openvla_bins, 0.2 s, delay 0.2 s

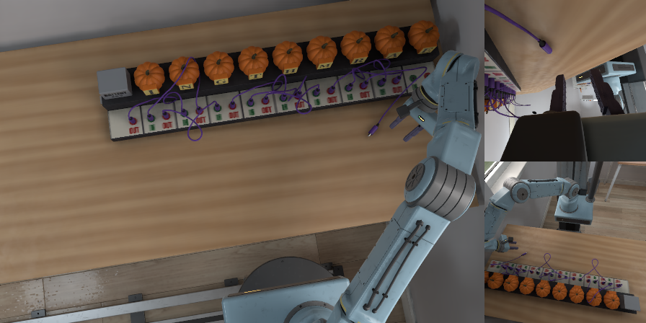R 387 -90 1149, -45 55 70, 70 71 -11, 35. Base. Camera 1200, 0 -15 -99

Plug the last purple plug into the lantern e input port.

114 125 144 119 118 122 74 128 128 128
